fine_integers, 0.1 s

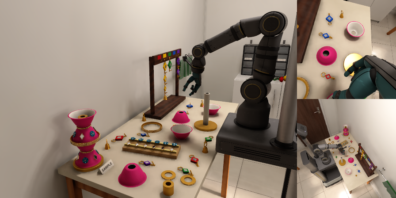R 373 -43 208, 49 39 -78, -41 -69 -60, 25, tips 13 14 105, 12 65 105, 6 37 62. Base. Camera 17 1027 537, 46 -83 -31, -88 -47 -3
37305,-4277,20779,-24159,7668,-4981,2466,1279,1373,10468,1232,6496,10541,558,3702,6196,0,0,0

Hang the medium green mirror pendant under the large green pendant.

31723,-905,16444,-23972,10614,-435,2456,1271,1392,10469,1232,6476,10539,560,3720,6160,-2,-9,0
